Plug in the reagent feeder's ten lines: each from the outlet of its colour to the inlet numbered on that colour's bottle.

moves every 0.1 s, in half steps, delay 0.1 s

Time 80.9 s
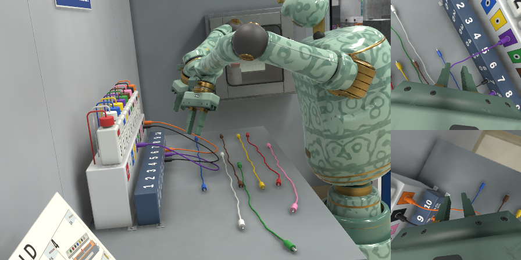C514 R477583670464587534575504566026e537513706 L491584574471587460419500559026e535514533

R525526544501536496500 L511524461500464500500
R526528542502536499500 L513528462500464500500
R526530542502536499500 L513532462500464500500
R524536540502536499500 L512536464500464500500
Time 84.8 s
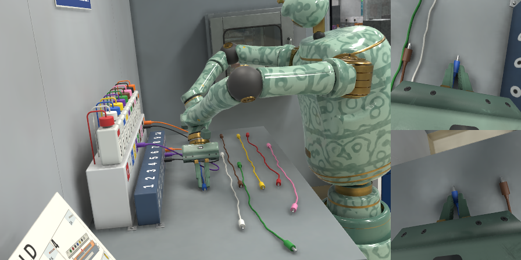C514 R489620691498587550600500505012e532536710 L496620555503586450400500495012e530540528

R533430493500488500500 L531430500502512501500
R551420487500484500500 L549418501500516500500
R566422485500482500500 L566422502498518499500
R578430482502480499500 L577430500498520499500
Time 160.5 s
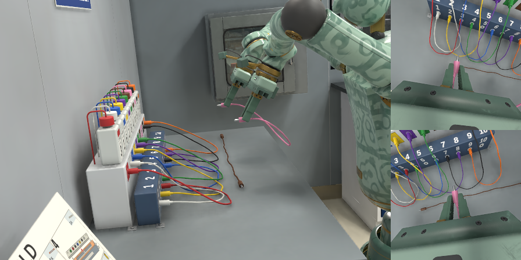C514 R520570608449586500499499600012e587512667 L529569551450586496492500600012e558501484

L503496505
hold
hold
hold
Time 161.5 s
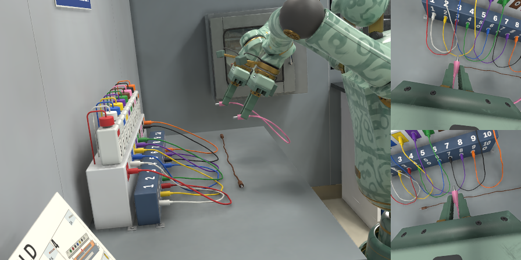C514 R518569608449586498495499600012e585512669 L528569553450586498495500600012e556501485

B519487501
B521485500
B523484500
R500500500 B523485501
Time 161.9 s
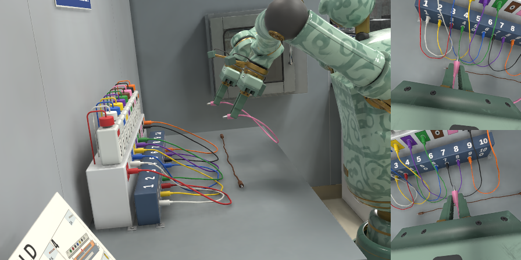C514 R510569614449586498495499600012e578512675 L520569559450586498495500600012e549501491

B522486501
B520486500
L502498501 B518487500
B515490500
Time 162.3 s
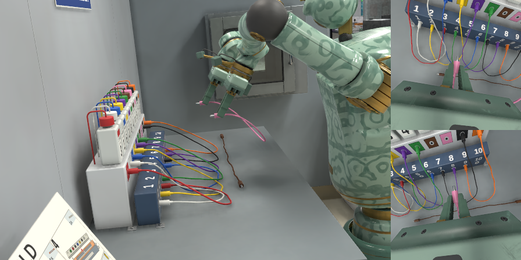C514 R501569621450586498495499600012e568512682 L511569566450586497495500600012e540501498

B511492500
B507495500
hold
hold
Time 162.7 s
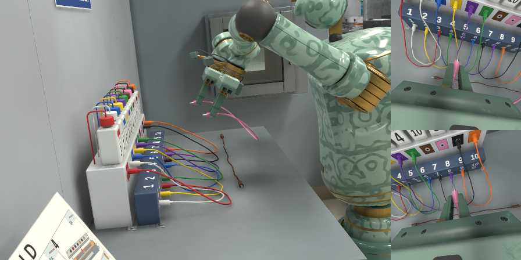C514 R496569625450586498495499600012e564512686 L506569571450586497495500600012e536501503

hold
hold
hold
hold
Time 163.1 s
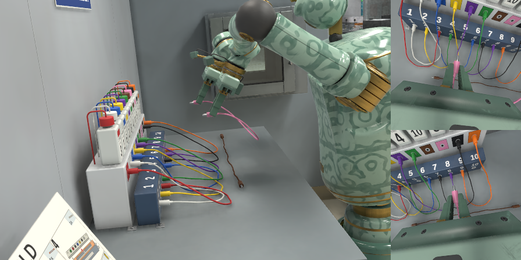C514 R496569625449586498495499600012e564512686 L507569571450586497495500600012e536501503

hold
R492504498 L494510498
R479514494 L484526500
R459528489 L469548500
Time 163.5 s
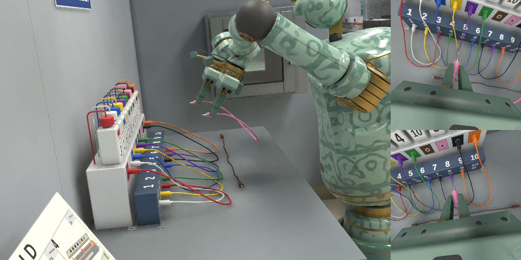C514 R496569625449586498495499600012e563512686 L506570571450586497495500600012e535501503

R442538484 L458566501
R434544484 L451578499
R430544485 L449582498
R428540484 L448582500
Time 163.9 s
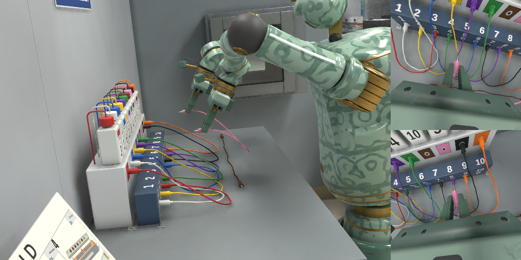C514 R484577623450587498495499600012e555516680 L497583571450587497495501600012e530509505

R426538484499500502500 L446582502
R425532488 L443580503
R424524490 L443574505
R433514494 L447558510
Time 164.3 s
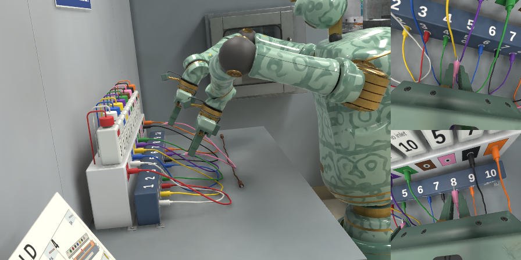C514 R468586620450587498495500600012e545523671 L486601571450587497495500600012e524522508

R445510495 L455544513
R461504498 L465530513
R473502499499500502500 L476518510
R485500500 L488508507
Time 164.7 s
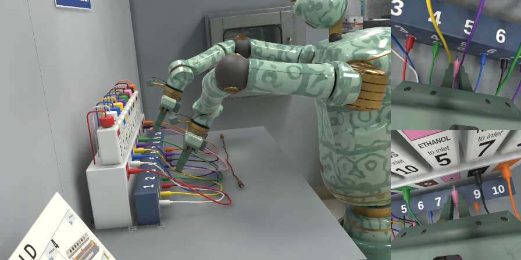C514 R456589619450587498495500600013e540528663 L476612574450586497495500600012e522531513

R494498500 L495502503
L498500501
R501498498
hold
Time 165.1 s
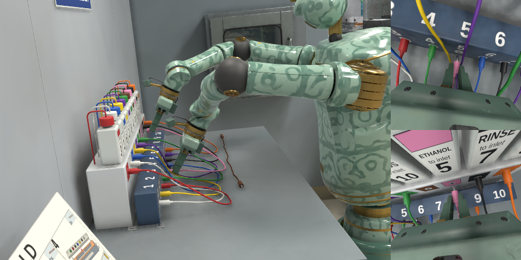C514 R454589619449586498495500600013e539529662 L474613575450586497495500600012e521533514

hold
R499498498 L494498498501500498500
R495498496498498499500 L486498498501502496500
R490498497 L484498498
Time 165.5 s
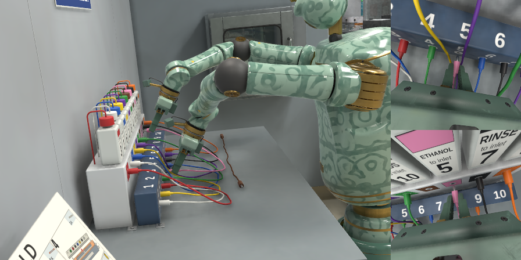C514 R453589619449586497495500600013e539529661 L473613575450587498495500600012e521533514

R490498499500498500500 L488498499
R490498499 L490498499
R492498498 L490498499
R492498498
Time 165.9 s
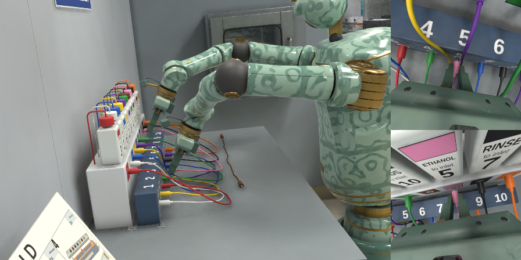C514 R451589618450587497494500600013e538530660 L470613574451587498496500600012e521534514

hold
hold
hold
R494498498 L490500499
R488498499 L484500498501500502500
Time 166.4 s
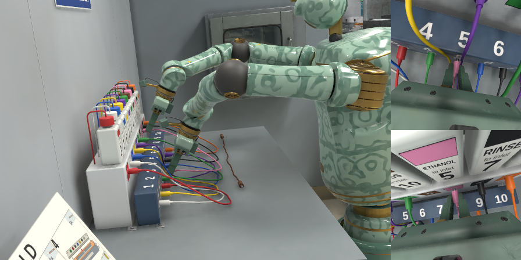C514 R450589618450587497494500600013e538530659 L470613574451587498496500600012e521534514

R484500498501500504500 L482500499501500504500
R480500497 L478500498
R478500498 L476500498498500506500
R478500498498498506500 L476500498
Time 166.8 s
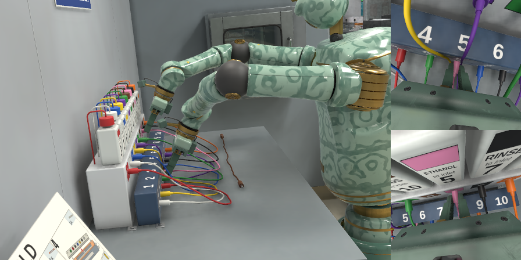C514 R449589618450586497494500600013e537531657 L468613574451587498496500600012e521535515

R476500498 L475500499
L475500499
hold
hold
R486500498499500504500 L484500500
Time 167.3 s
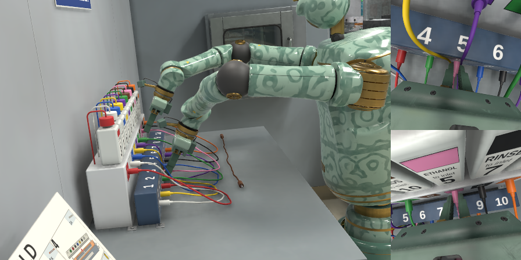C514 R449589618450586497494500600013e537532656 L468613574451587497496501600012e521535516

R494498498499500502500 L492500500501500502500
R499498498 L498500499502500501500
R502498499500500500500 L500500500
L500500500500500500500
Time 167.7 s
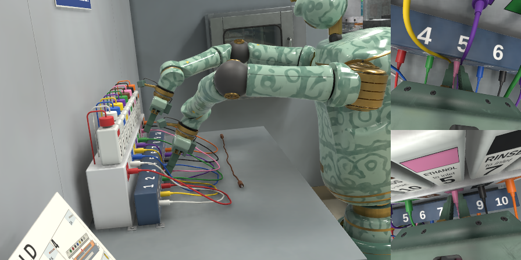C514 R449589618450586497494500600013e537531658 L468613574451587498496500600012e521535515

R501498498500500500514 L501500498500500500514
hold
hold
hold
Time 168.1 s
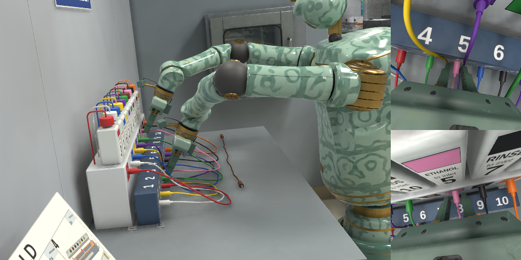C514 R449589618450586497494500600027e537531658 L468613574451587498496500600026e521535515

R504496501 L502496501
R510488503 L508486500
R515476504 L517470498500498500500
R528464510500506500500 L532444496500494500500
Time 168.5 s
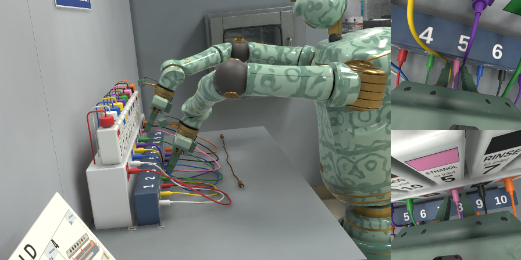C514 R450587618450586497494500600027e537530658 L469611574451587498496500600026e521534514

R536458518500512500500 L546422492500490500500
R541462526500516500500 L556412486500484500500
R541472532501520498500 L560414479500478500500
R546484544501528498500 L560424477498470499500
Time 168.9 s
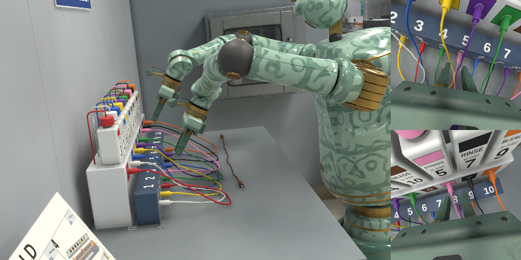C514 R457579623449586502503500600027e542523664 L479595572451587494487499599026e524522511

R551492556500534500500 L558438477499464498500
R553496564500536500500 L553456479499462498500
R552502566500536500500 L549472480498462499500
R554506567501536498500 L544484483500462500500e507486512
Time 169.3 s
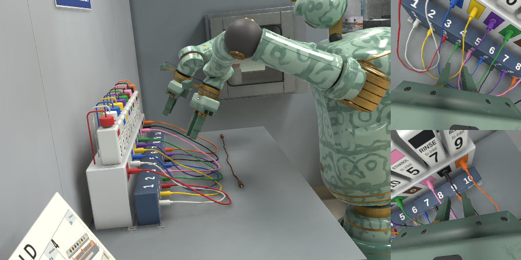C514 R468578635451586514528500596027e548518672 L490583567455587481462500592026e529511510

R554508567501536498500 L542490484500462500500e503494511
R554508567500536500500 L540498484498462499500
R554512569500536500500 L539502486498462499500
R554514569501536498500 L539504488500464500500
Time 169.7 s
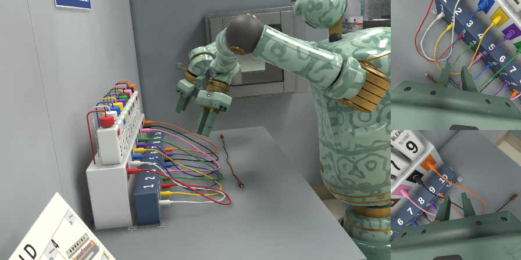C514 R480580649456586526552501585027e555516680 L499582563461587469438500578026e530508513

R554516567501536498500 L537506487500464500500
R553516564500536500500 L535512487501462498500
R553518564500536500500 L535516487501462498500
R551522562501536498500 L536518489500464500500
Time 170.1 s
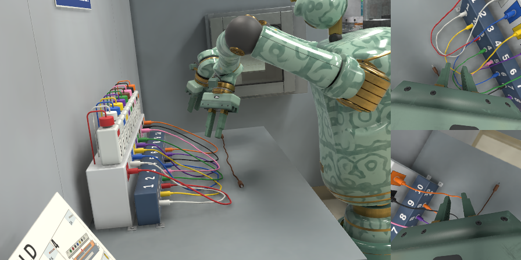C514 R491583663465587536573501569027e562517688 L506584561472587460418500558026e530509515

R552526560501536498500 L536520489498464499500
R550528559501536498500e525532532 L534526489498462499500
R549532557500536500500e525530530 L532532488500462500500
R547538556500536500500e522528525 L534538491500464500500
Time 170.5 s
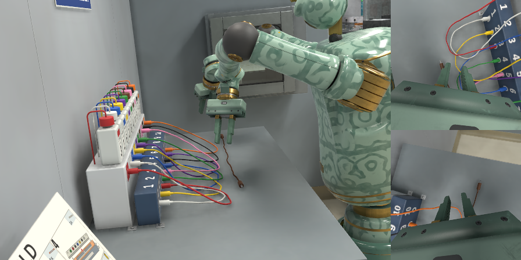C514 R502589676477587544588500547027e569521694 L514589558484587453406500533026e528513517

R546540552500536500500e518526519 L534542491500464500500
R546550550501536498500e514524516 L531550492500464500500
R541556547502534499500e510530515 L527556493500466500500
R532558536502528501500e503530511 L522556494500472500500
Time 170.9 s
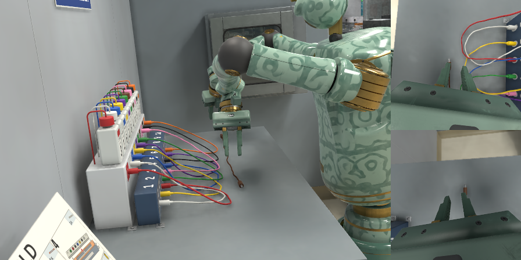C514 R512599687489587548598500522027e573526699 L521599556497587450400500507026e525521517

R523552523500520500500 L518550495500478500500
R513534512500512500500 L511534497500486500500
R507518504500506500500 L504518499
hold
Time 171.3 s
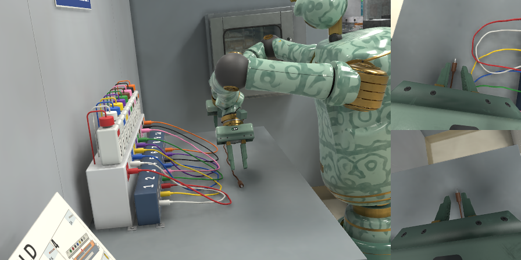C514 R516609692496587550600500508027e573532700 L524609556504586450400500493026e522530517

hold
L501500498
hold
hold
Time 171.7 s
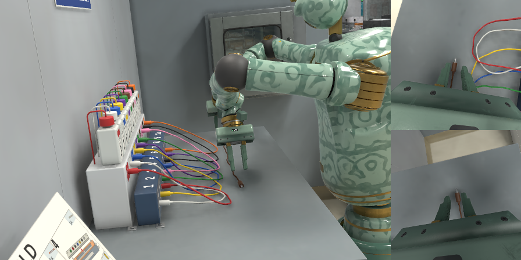C514 R516609692496587550600500508027e573532700 L524609555504587450400500493026e522531517

L502498501
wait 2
R501510498 L501510498500498500500
R502522499 L502522499502496501500
R502532499 L502534499502496501500
R502538499500502500500 L500540500500496500500
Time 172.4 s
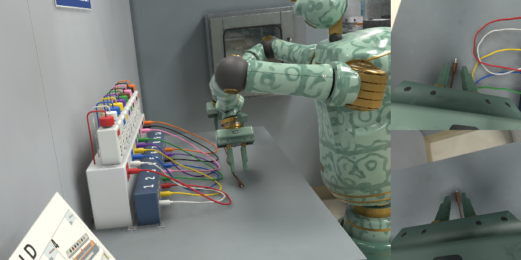C514 R516612692496587550600500508027e573533700 L524612555505587450400500491026e522533517

R502536499 L502536501
R502528499 L502528501
R501516498 L500518500
R500510500 L500510500
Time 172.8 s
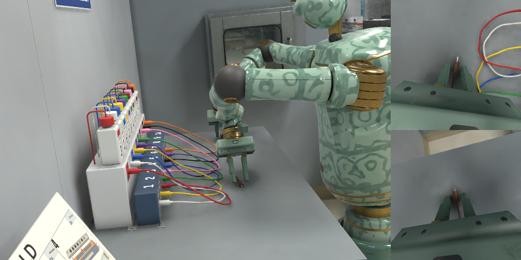C514 R516619691497587550600500507027e570537700 L524619555506587450401500489026e521538518

L502506499
R502502501
L502502501
hold
hold
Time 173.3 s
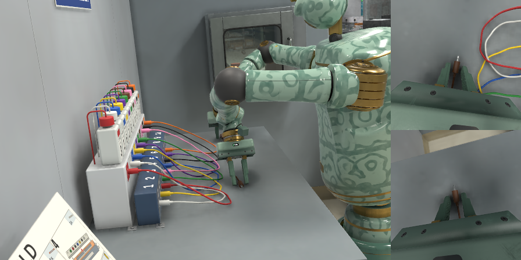C514 R516621691496587550600500507026e570537700 L524621555505587450401500489026e521539518

R500502500500500500474 L502502501500500500474
hold
R500502500
hold
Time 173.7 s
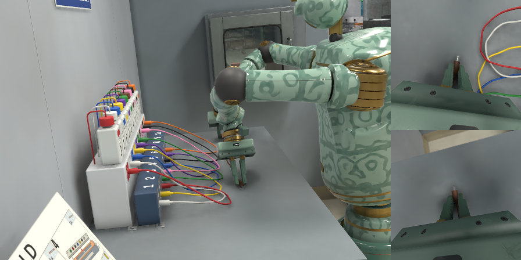C514 R516621691497587550600500507013e570537699 L524621555505587450401500489013e521539519

R500494500500498500500 L500494500502502501500
R500480500 L498480499502504501500
R499452498500492500500 L498452501503510503500
R496424493500482500500 L494424507505518505500
R494414490500472500500e534476513 L491416510506526508500
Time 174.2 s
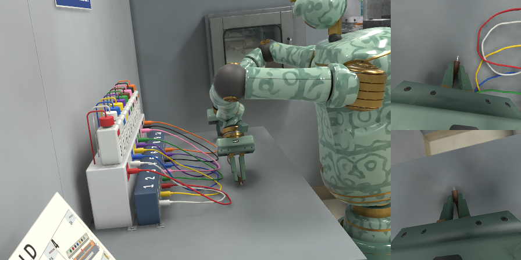C514 R516616691495587550599500510013e572535700 L523616556503587451400499493013e521535517

R493424488500468500500e535486516 L488424515506532510500
R489438487500466500500 L486436519508534510500e514452495
R488446482500466500500 L485446523508536510500
R487454478500466500500 L483454524508536508500
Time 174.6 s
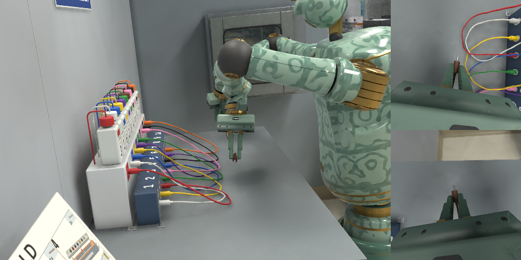C514 R514600689483587547595500533013e579531703 L521600559486589457402492515013e524522516

R488458476500466500500 L482458528508536510500
R489464472500466500500 L482464535509534511500
R488470470500466500500 L483470539509534511500
R486474467500464500500 L483474541508536510500
